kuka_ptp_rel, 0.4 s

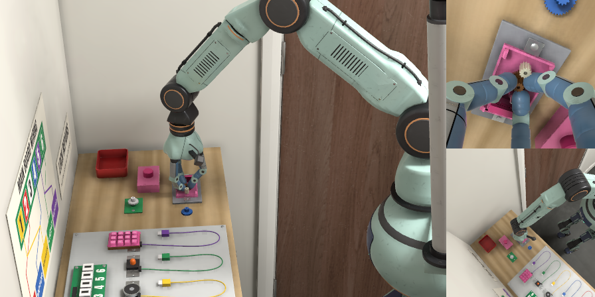R joints 1 40 92 0 40 -17, 521 -13 29, -1 -1 -100, 96 28 -1, 8, tips 0 -13 146, 10 6 147, -10 6 146. Torso joints 259. Base. Camera -68 1396 1050, 28 -81 -52, -95 -32 -1

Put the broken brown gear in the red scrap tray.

PTP_REL {A1 -0.04, A2 -2.15, A3 -0.14, A4 -0.32, A5 1.85, A6 -0.47}
GRIP(0.0)
SET_thumb({thumb_x 0.0, thumb_y 2.6, thumb_z -1.6})
SET_index({index_x -2.3, index_y -1.2, index_z -1.5})
SET_middle({middle_x 2.3, middle_y -1.8, middle_z -1.3})
